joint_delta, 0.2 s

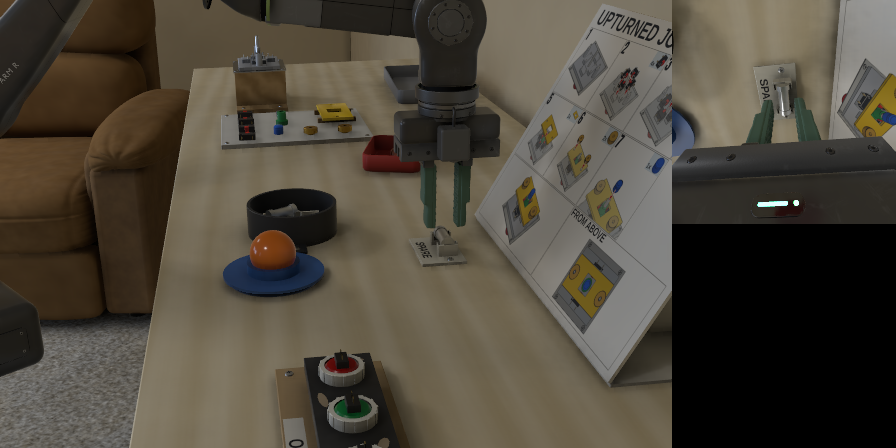R joints 45 57 40 0 83 -100, 498 -535 47, 0 0 -100, 81 -58 0, 24. Torso joints 329. Camera -221 -1161 394, 62 70 -35, 74 -67 -3

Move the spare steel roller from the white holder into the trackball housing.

R499505509500486501500
